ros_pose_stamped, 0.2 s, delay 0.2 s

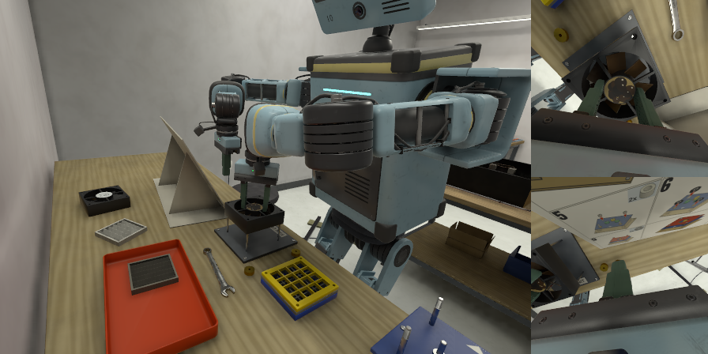R 338 -241 143, -1 0 -100, 0 -100 0, 0. L 321 -53 108, 0 0 -100, 80 -60 0, 49. Base. Camera 621 542 432, -45 -82 -34, -89 46 8
right_pose: {position: {x: 0.3379, y: -0.2410, z: 0.1425}, orientation: {x: 1.000, y: 0.001, z: -0.005, w: 0.001}}
right_gripper: {position: 0.0000}
left_pose: {position: {x: 0.3206, y: -0.0529, z: 0.1078}, orientation: {x: 0.894, y: 0.448, z: 0.001, w: 0.000}}
left_gripper: {position: 0.0486}
base: {forward: 0.0000, left: 0.0000, turn_left: 0.000}

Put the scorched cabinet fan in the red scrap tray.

right_pose: {position: {x: 0.3378, y: -0.2410, z: 0.1424}, orientation: {x: 1.000, y: 0.001, z: -0.005, w: 0.001}}
right_gripper: {position: 0.0004}
left_pose: {position: {x: 0.3204, y: -0.0527, z: 0.1360}, orientation: {x: 0.894, y: 0.448, z: 0.000, w: 0.000}}
left_gripper: {position: 0.0385}
base: {forward: -0.0002, left: 0.0002, turn_left: 0.000}
